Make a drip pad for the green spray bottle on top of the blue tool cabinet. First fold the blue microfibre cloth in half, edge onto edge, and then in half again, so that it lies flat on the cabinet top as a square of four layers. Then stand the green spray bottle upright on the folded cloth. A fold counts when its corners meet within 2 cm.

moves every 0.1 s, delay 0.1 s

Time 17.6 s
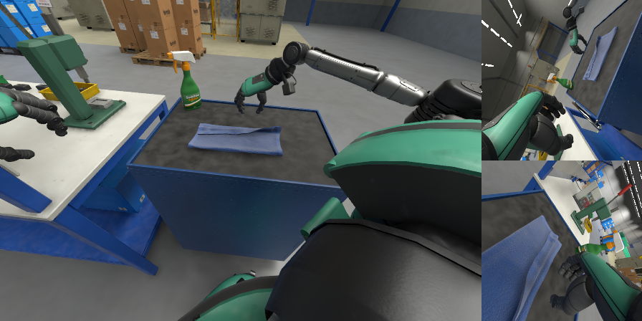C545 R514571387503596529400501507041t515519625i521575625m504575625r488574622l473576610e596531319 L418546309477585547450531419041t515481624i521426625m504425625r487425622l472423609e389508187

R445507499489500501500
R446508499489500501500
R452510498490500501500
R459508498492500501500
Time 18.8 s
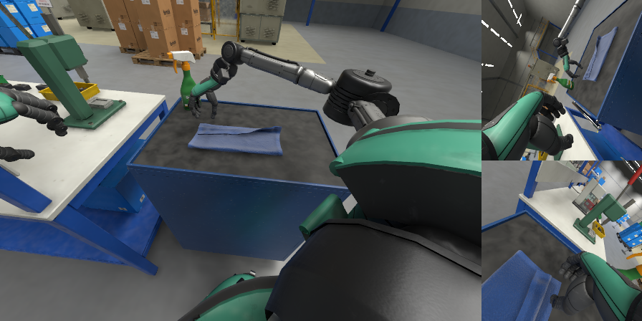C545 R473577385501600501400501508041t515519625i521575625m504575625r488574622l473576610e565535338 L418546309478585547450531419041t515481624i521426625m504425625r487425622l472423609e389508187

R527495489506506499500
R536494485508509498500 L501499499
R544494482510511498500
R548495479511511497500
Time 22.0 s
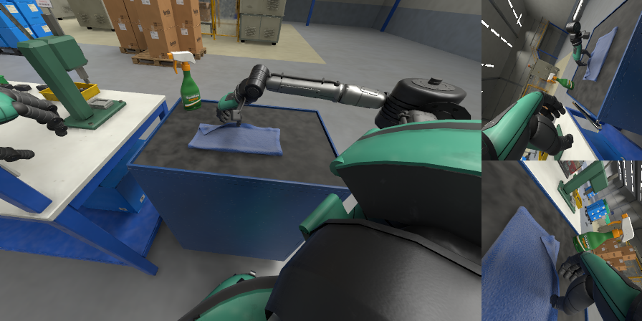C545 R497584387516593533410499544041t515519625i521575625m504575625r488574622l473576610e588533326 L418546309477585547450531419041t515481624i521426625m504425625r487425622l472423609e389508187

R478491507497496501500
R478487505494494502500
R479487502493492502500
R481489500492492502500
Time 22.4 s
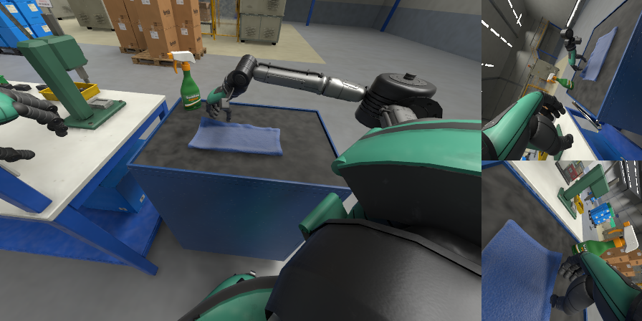C545 R486580390513595528408501538041t515519625i521575625m504575625r488574622l473576610e580533331 L418546309477585547450531419041t515481624i521426625m504425625r487425622l472423609e389508187

R484491499491491503500
R487494498491490503500
R488497496490490503500
R487498495490490503500
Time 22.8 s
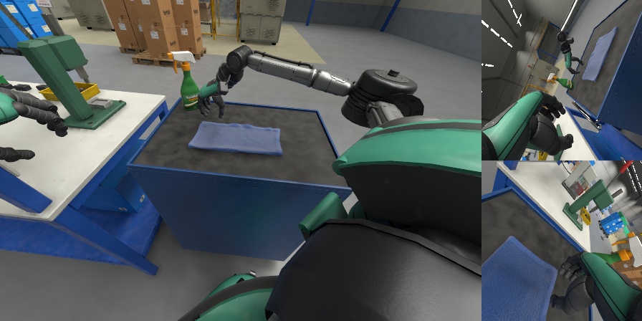C545 R479577389506598516403502524041t515519625i521575625m504575625r488574622l473576610e574533335 L418546309477585547450531419041t515481624i521426625m504425625r487425622l472423609e389508187

R488499495490490503500
R489499496491491503500
R492499497493493502500
R494499498496495501500
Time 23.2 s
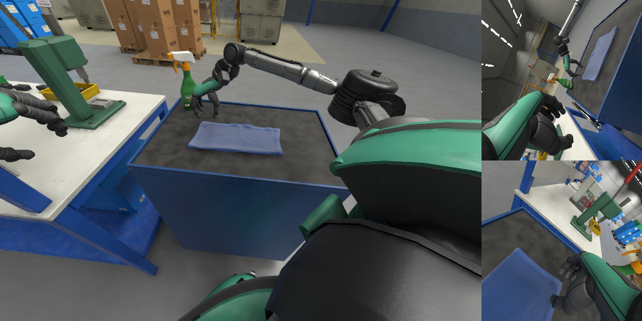C545 R474577386500600503401500510041t515519625i521575625m504575625r488574622l473576610e567534337 L418546309477585547450531419041t515481624i521426625m504425625r487425622l472423609e389508187

R497500498498498501500
hold
R501500500
hold
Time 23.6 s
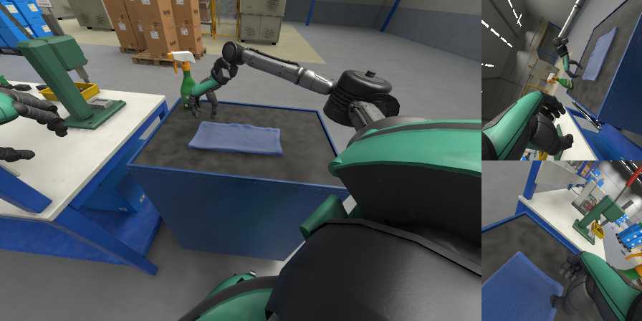C545 R473577385499600500400499507041t515519625i521575625m504575625r488574622l473576610e565535338 L418546309478585547450531419041t515481624i521426625m504425625r487425622l472423609e389508187

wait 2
R500503497
R500508493500500499500
R499514489
R499518486
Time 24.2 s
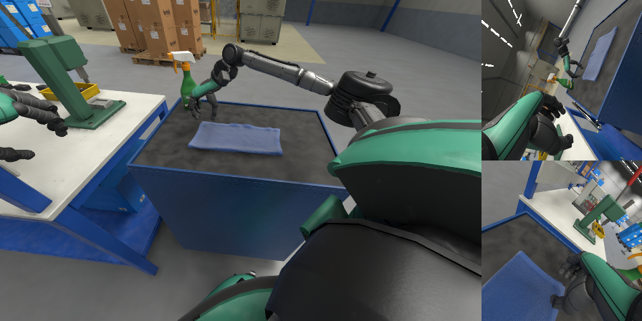C545 R473578385499600500400499507041t515519625i521575625m504575625r488574622l473576610e566535337 L418546309478585547450531419041t515481624i521426625m504425625r487425622l472423609e389508187

R499520485
R500520487
R500518491500499500500
R500516495
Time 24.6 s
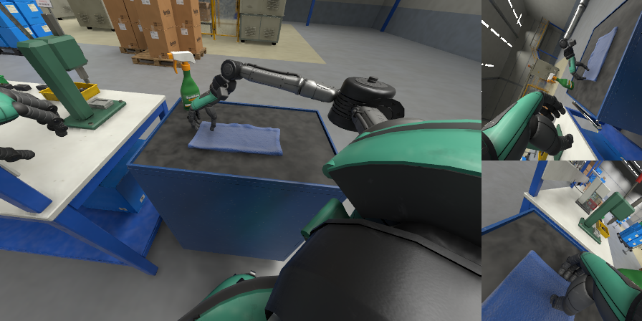C545 R472587378500600500400500507041t515519625i521575625m504575625r488574622l473576610e568538336 L418546309478585547450531419041t515481624i521426625m504425625r487425622l472423609e389508187

R500512497
R500511497
R500509499i500500501
R500507499499500499500
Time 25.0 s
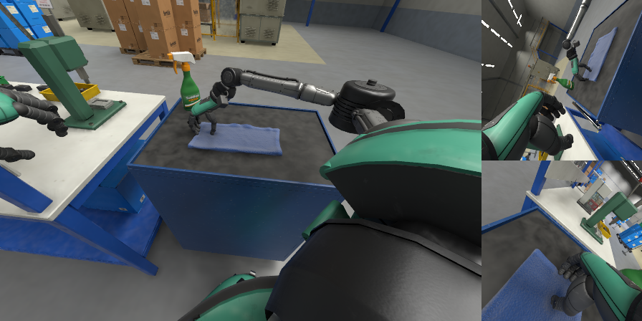C545 R472590378500600501400499507040t513518624i521574625m504574625r488574622l473576610e569539337 L418546309477585547450531419041t515481624i521426625m504425625r487425622l472423609e389508188

Rt503501500i500501501
R501507499t503502500m501501501
Rt504502500
Rt504502500
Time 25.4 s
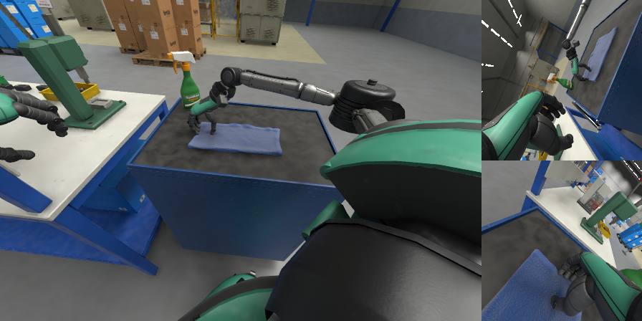C545 R472589377500600501400500507040t513518624i521573626m504574625r488574622l473576610e569539336 L418546309477585547450531419041t515481624i521426625m504425625r487425622l472423609e389508188

Ri501502500m500502501
Rt501505500i500494500m500496500r500495500l500497500
R502506499
R503505499m500495500r500495500l500497500
R504505500t500505500i500494499m500496500r500495500l500496500
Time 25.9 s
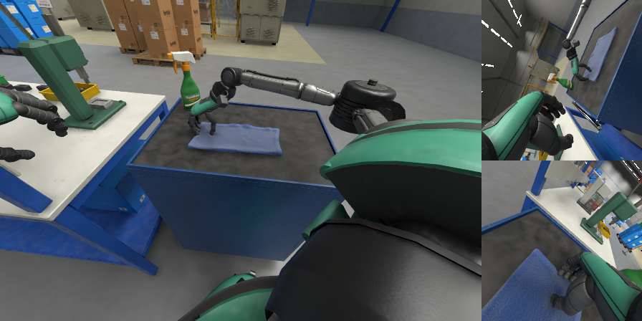C545 R472589377500600501400500507035t515521624i521571626m504571625r488571622l473574610e569539336 L418546309477585547450531419041t515481624i521426625m504425625r487425622l472423609e389508188

Ri500494499m500496500r500495500l500496500
R503505500t501504500i500495500m500496500r500494500l500496500
R503505500t501505500i500496500m500496500r500494500l500495500
R504505500t501505500i500496500m500496501r500494500l500495500
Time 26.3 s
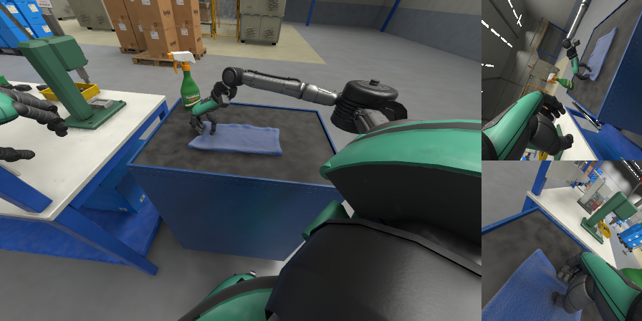C545 R473589377500600500400500507026t514525624i521565625m504566625r488565622l472570610e570539336 L418546309477585547450531419041t515481624i521426625m504425625r487425622l472423609e389508188

R504505500t501505500i500495500m500496501r500494500l500494500
R503505500t501505500m500496500r500494500l500494500
R503505500t501505500i500495500m500495500r500494500l500494500
R504505500t500506500i500495500m500495500r500494499l500494500
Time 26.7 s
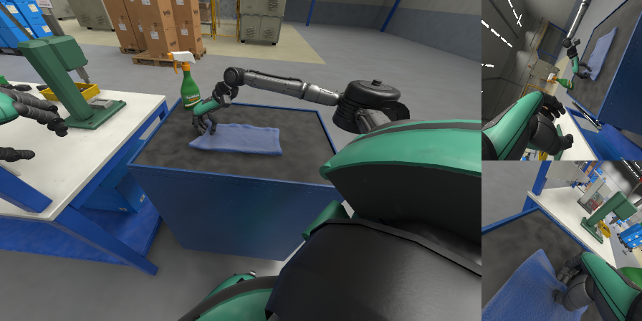C545 R474589377500600500400500507017t515529624i521561625m504561625r488558622l472564610e571538336 L418546309477585547450531419041t515481624i521426625m504425625r487425622l472423609e389508188

R504505500t500506500i500495500r500494499l500494499
R504505500t501507500i500494500m500495500r500494500l500494499
Rt501508499i500493499m500495500r500495500l500494500
R504505501t501509499i500495499m500494500l500495500
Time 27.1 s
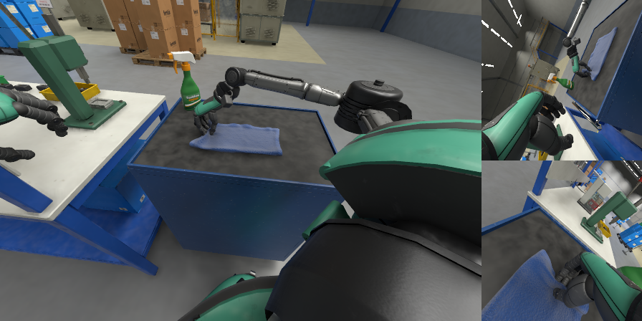C545 R475589377500600500400500507009t514533625i521557626m504557626r487551622l472555609e572538335 L418546309478585547450531419041t515481624i521426625m504425625r487425622l472423609e389508188

Rt501504499i500498499m500494499l501496500
Rt502518494i499489496m500495497
R503506500t504531487i499482493m500492495
Rt506541480i498477490m501489494
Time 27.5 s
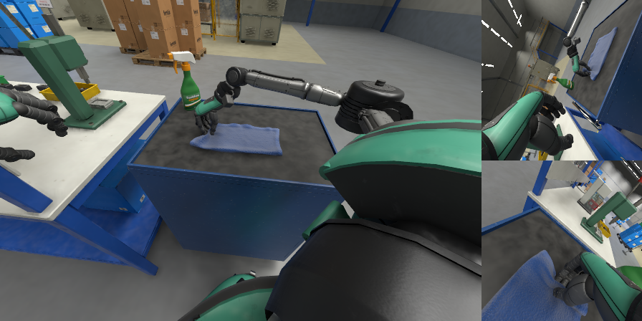C545 R476589377500600500400500507007t514533626i521556626m504554627r487548622l472550609e572538335 L418546309478585547450531419041t515481624i521426625m504425625r487425622l472423609e389508188

hold
hold
R503498500
R506490500
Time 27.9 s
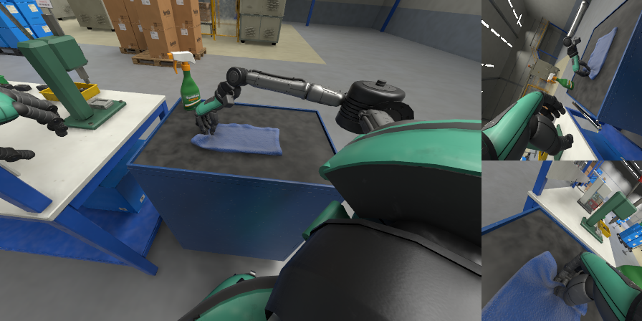C545 R476589377500600500400500507004t514535625i522553626m505555626r487548622l473549609e572538335 L418546309477585547450531419041t515481624i521426625m504425625r487425622l472423609e389508188

R511478500
R517468500
R524464499
R529465498499500500500
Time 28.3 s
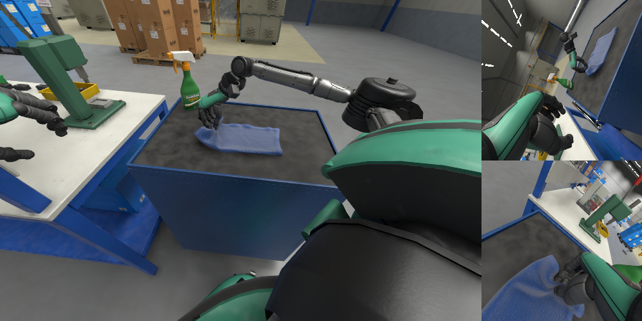C545 R481581376500600500400500507003t514536625i522553626m505555626r487548622l473549609e576536333 L418546309478585547450531419041t515481624i521426625m504425625r487425622l472423609e389508187

R532471498
R531477499
R524484499
R516490500
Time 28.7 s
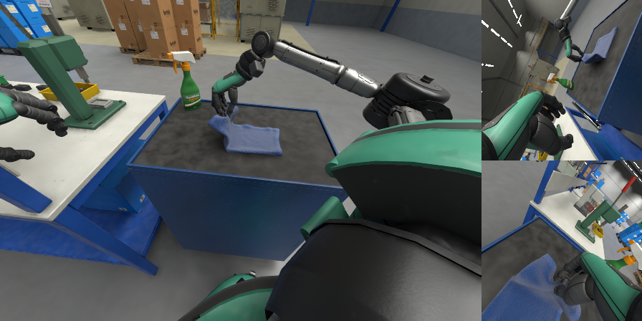C545 R492569376500600500400500507003t514536625i522553626m505555626r487548622l473549609e585533329 L418546309478585547450531419041t515481624i521426625m504425625r487425622l472423609e389508188

R508495500
hold
hold
hold
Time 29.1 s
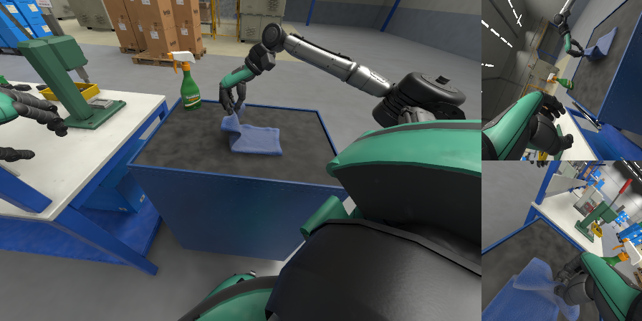C545 R498566376500600500400500507003t514536625i522553626m505555626r487548622l473549609e587532327 L418546309478585547450531419041t515481624i521426625m504425625r487425622l472423609e389508187

hold
hold
hold
hold
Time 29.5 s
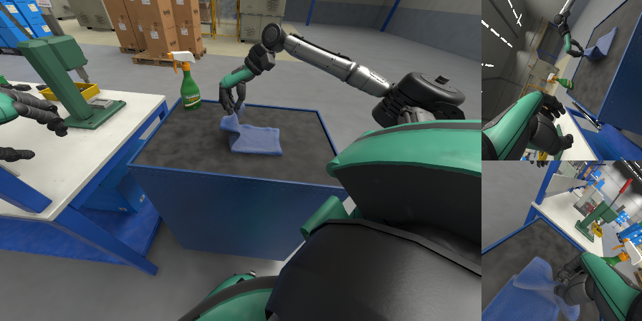C545 R498566376501600500400501507003t514536625i522553626m505555626r487548622l473549609e587532327 L418546309477585547450531419041t515481624i521426625m504425625r487425622l472423609e389508187

hold
R504499499500500503500
R509499499500500506500
R515500499501500510500
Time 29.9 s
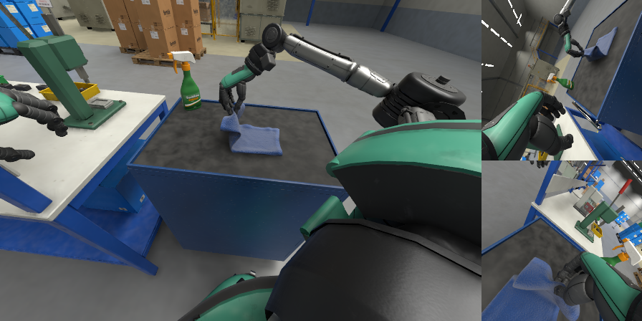C545 R498566376500600500400500507003t514536625i522553626m505555626r487548622l473549609e588532326 L418546309478585547450531419041t515481624i521426625m504425625r487425622l472423609e389508187

R519501499501500513500
R522502499501500516500
R523503500501500517500t505537481
R526504500501500516500
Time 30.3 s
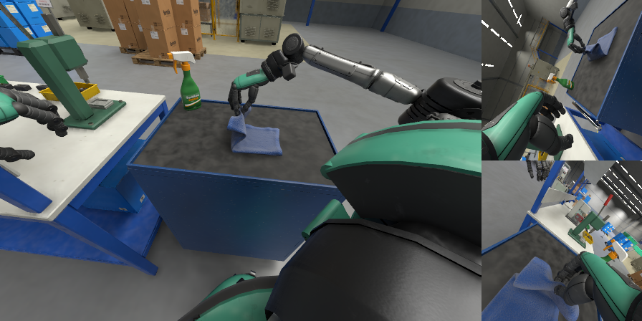C545 R504566375484599501402484507003t514537625i522554626m505555626r487548622l473549609e597531318 L418546309478585547450531419041t515481624i521426625m504425625r487425622l472423609e389508187

R528505499501500516500
R531508499501501516500
R531510499501501516500e514503479
R527512499501500514500
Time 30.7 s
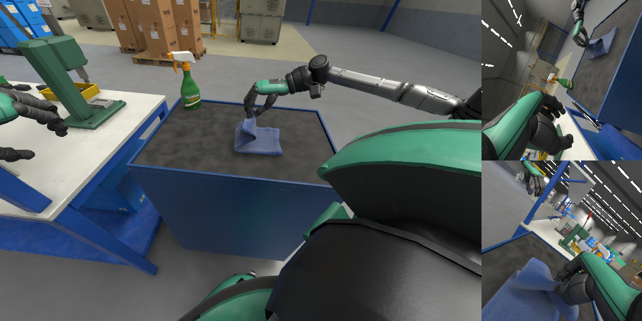C545 R516568375458591503410458506003t514537624i522554627m505556627r487548622l473549609e606529307 L418546309478585547450531419041t515481624i521426625m504425625r487425622l472423609e389508187

R522514499501499511500e507513489
R519518499501499509500e505522491 Le500500501
R517523499500500508500e502526492
R515525498500500506500e501524493
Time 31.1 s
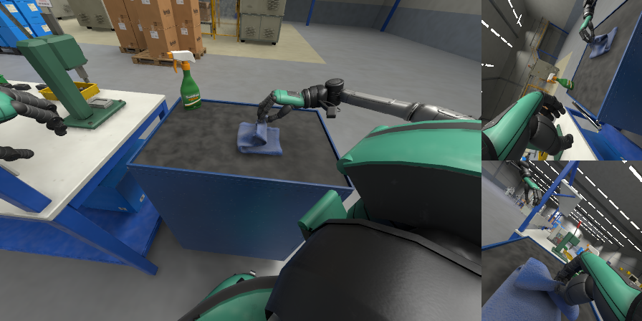C545 R526573374442581504419442505002t514538624i522554627m505556627r487548622l473549609e609534301 L418546309478585547450531419041t515481624i521426625m504425625r487425622l472423609e389508187

R511522498500500504500e500520495
R506515499500500503500e499511499
Re499506500
hold
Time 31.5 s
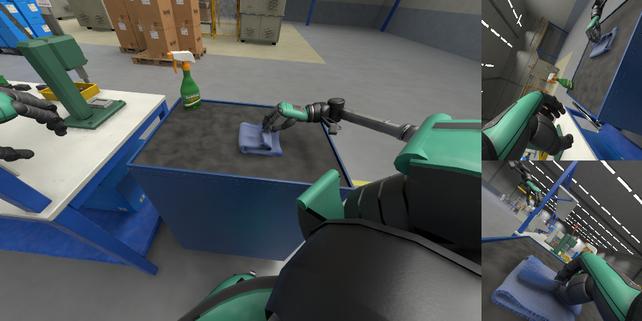C545 R530581374436577505423436506002t514538624i522555627m505556627r487548622l473549609e609543299 L418546309477585547450531419041t515481624i521426625m504425625r487425622l472423609e389509187

hold
hold
hold
R504500499
R506500499
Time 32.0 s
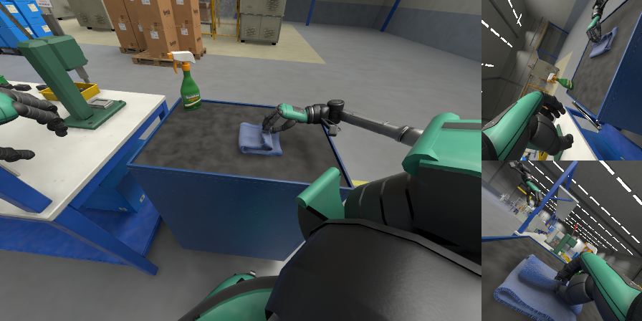C545 R530583374436577504424436506002t514538624i522555627m505556627r487548622l473549609e609543299 L418546309477585547450531419041t515481624i521426625m504425625r487425622l472423609e389509187

R505500500
hold
hold
hold
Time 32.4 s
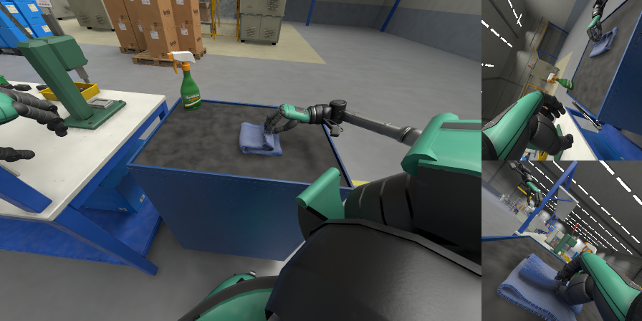C545 R532583374436577504424436506002t514538624i522555627m505556627r487548622l473549609e610544298 L418546309478585547450531419041t515481624i521426625m504425625r487425622l472423609e389509187

hold
R502499499t505532485i497480491m500489494r500501500l499502501
R503498499t503514494i498495497m499500497r499511501l498507501
R505498500t501489500i499513499m499510498r499521501l498519501
R506497500t501478501i500518500m499514499r500523500l500526500
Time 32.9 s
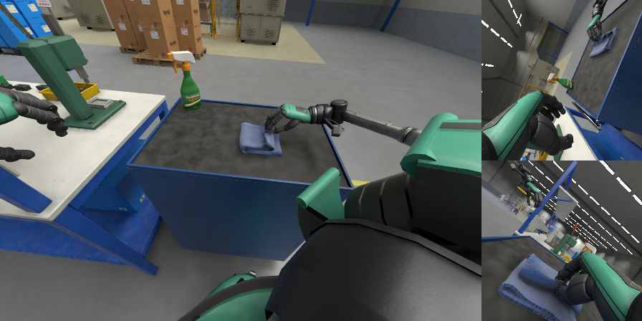C545 R533582374436577504424436506003t514538624i521556627m505557627r487551622l472552610e610544298 L418546309478585547450531419041t515481624i521426625m504425625r487425622l472423609e389509187

R509494499t502476500i500517498m500515499r501515499
R513491499t501485500i500513499m500512500r501509499e502507493
R518487499t500496500i500505499m500506500r500505499l501504499e502509492
R520483498500499499500e502508491
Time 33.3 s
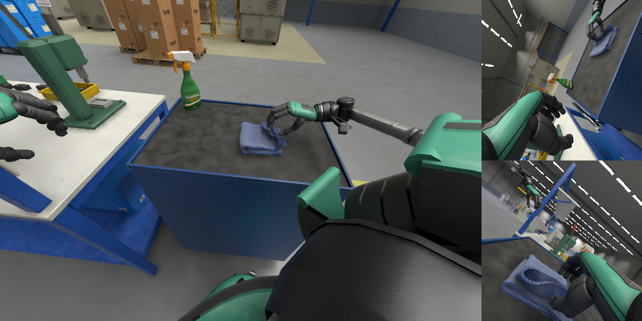C545 R538579374436577505423436506045t515516624i521576625m504575625r487574622l472577610e611545296 L418546308478585547450531419041t515481624i521426625m504425625r487425622l472423609e389508187

R515482499500499495500t500502500r500502500e502502493
R508483500499500491500e501497499
R503482500498500488500t500501500
R499481501499500486500
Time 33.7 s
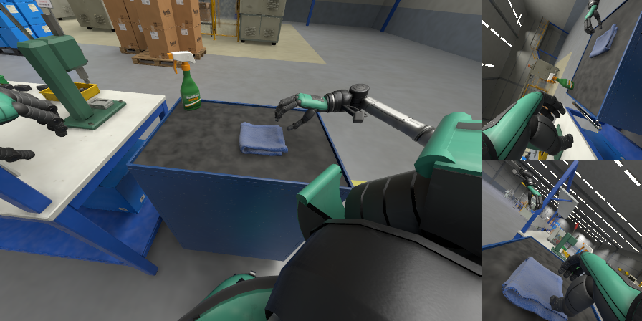C545 R544573373443582504418443506044t515517624i521577625m504576625r487577622l472578609e611546293 L418546309477585547450531419041t515481624i521426625m504425625r487425622l472423609e389509188

R495483504499500485500
R491486507499500485500
R487490511499499484500
R484493514499499484500
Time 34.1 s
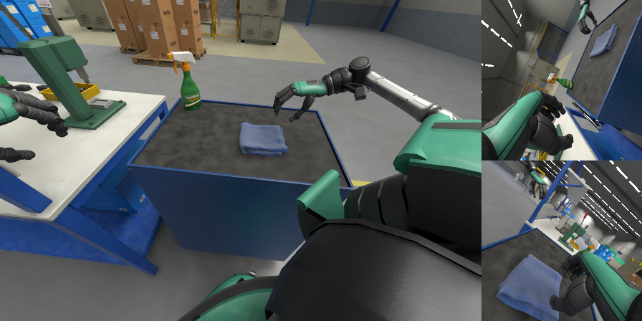C545 R542567376463593502407463507044t515517625i521577625m504576625r487577622l472578609e610541297 L418546309477585547450531419041t515481624i521426625m504425625r487425622l472423609e389509188

R480495517499500484500
R478497518499500484500
R479499517500500485500
R482499515500500487500
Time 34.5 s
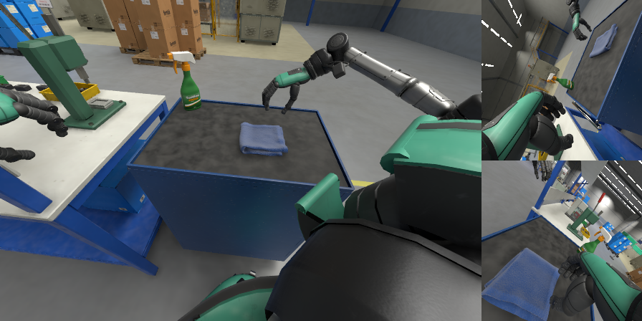C545 R534565383486599500401486507044t515517625i521577625m504576625r487577622l472579609e604534310 L418546309477585547450531419041t515481624i521426625m504425625r487425622l472423609e389509188

R487499511500500490500
R492499507500500493500
R496499503
hold
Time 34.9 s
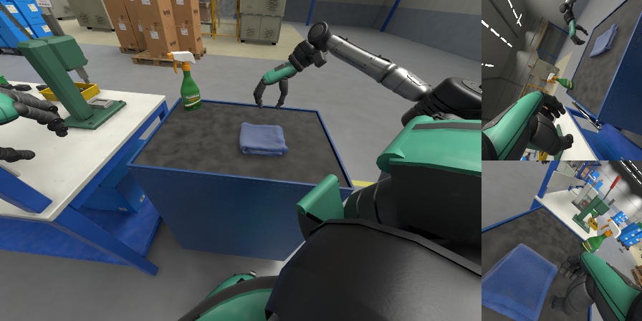C545 R530565387500600500400500507044t515517625i521577625m504576625r487577622l472579609e597531318 L418546309477585547450531419041t515481624i521426625m504425625r487425622l472423609e389509187

hold
R505502493500500503500
R510504486500500506500
R517507476501500510500
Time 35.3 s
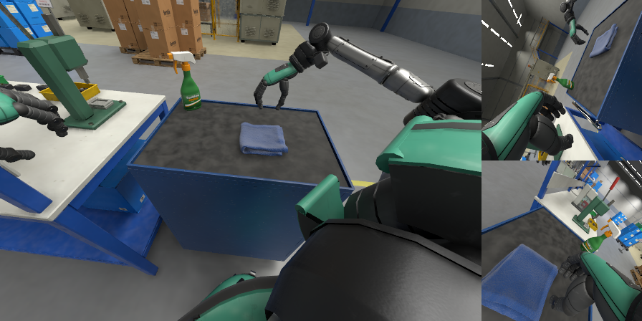C545 R530565386498600500400498507044t515517625i521577625m504576625r487577622l472579609e598531317 L418546309478585547450531419041t515481624i521426625m504425625r487425622l472423609e389509187

R523509467501500514500
R527511460501500517500
R529512457501500518500e527521442
R527513459501500518500e519525445
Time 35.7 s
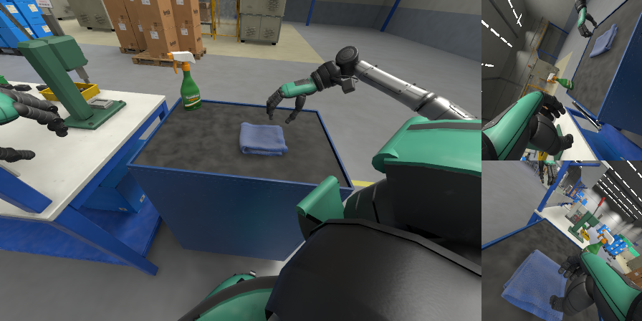C545 R540570371476597502403476506044t515517625i521577625m504576625r487577622l472579609e609537300 L418546309478585547450531419041t515481624i521426625m504425625r487425622l472423609e389509188

R522516463501500517500
R514521471500499514500
R507525479500499510500
R500523488500500507500
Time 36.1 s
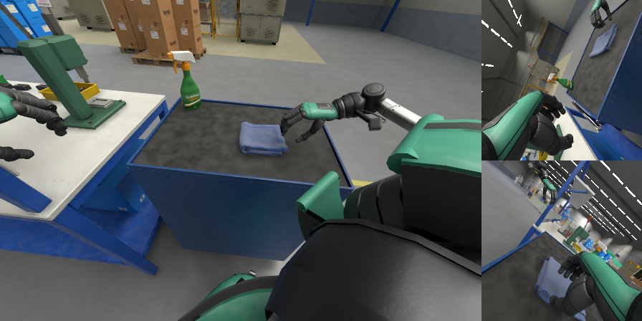C545 R547577357455589504411455506044t515517625i521577625m504576625r487577622l472579609e615546279 L418546309478585547450531419041t515481624i521426625m504425625r487425622l472423609e389509188

R495519493499500504500
R491511496
R489504498500500501500
R489501500
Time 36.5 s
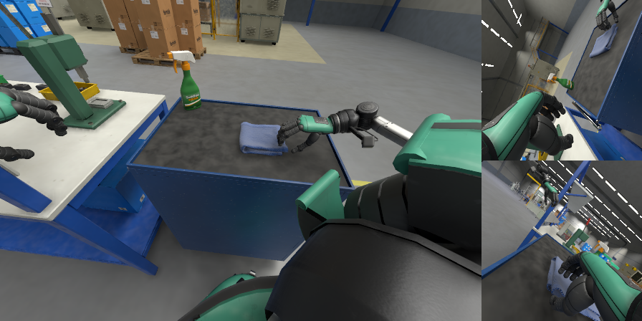C545 R544583354450587503413450506044t515517625i521577625m504576625r487577622l472579609e615549275 L418546309477585547450531419041t515481624i521426625m504425625r487425622l472423609e389509187

R491500500
R495500500
hold
hold
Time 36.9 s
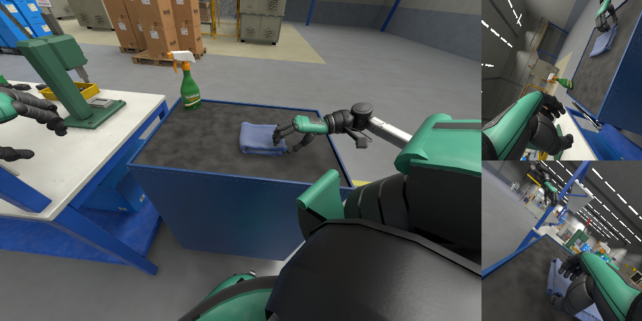C545 R541584354450587503414450506044t515517625i521577625m504576625r487577622l472579609e615549276 L418546309477585547450531419041t515481624i521426625m504425625r487425622l472423609e389509187

R500499500
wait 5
R506497500t500495500i500505500m500505500r500505500l500505500
R511492501500500499500
R509482503500500496500
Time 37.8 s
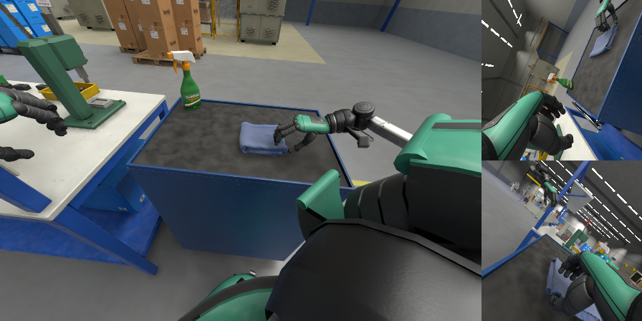C545 R543583354450587504414450506049t515515625i521579625m504579625r487579622l472581609e615549276 L418546308478585547450531419041t515481624i521426625m504425625r487425622l472423609e389509187

R504472507500500494500
R496463511499499491500
R490458515499500490500
R481460519500505492500
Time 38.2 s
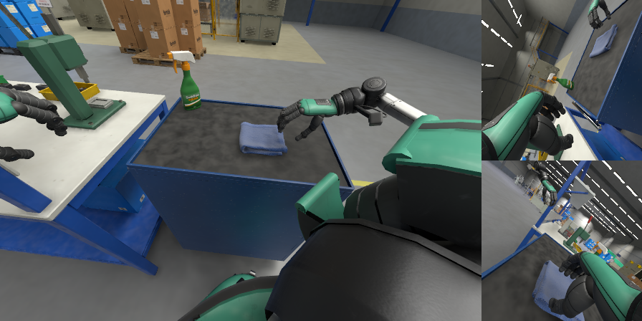C545 R544570357460591503409460506054t515513624i521581625m504581625r487582622l472583609e615545280 L418546309477585547450531419041t515481624i521426625m504425625r487425622l472423609e389509188

R473464522501511494500
R466469523502513496500
R462472525503514498500
R461474526503514498500e489491530
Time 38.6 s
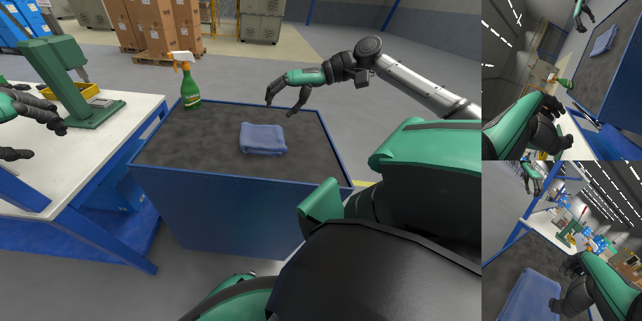C545 R534557366468594508407467517054t515513624i521581625m504581625r487582622l472583609e613538290 L418546309477585547450531419041t515481624i521426625m504425625r487425622l472423609e389509187

R460475526503514498500
R460475526504514498500
R460476526504514497500
R460475526503514497500
